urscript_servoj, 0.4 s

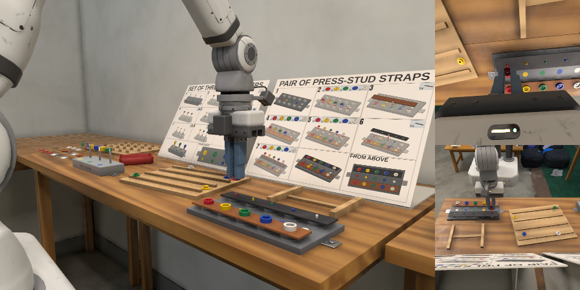R joints -10 21 115 0 44 7, 514 81 68, 0 0 -100, 6 -100 0, 10. Torso joints 400. Camera 65 -409 212, 63 77 -13, 77 -64 -2
servoj([-0.1769, 0.3602, 2.0110, -0.0030, 0.7733, 0.1224])
rq_move(231)
set_torso([0.400])

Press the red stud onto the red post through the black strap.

servoj([-0.1786, 0.3908, 2.0273, -0.0026, 0.7261, 0.1239])
rq_move(254)
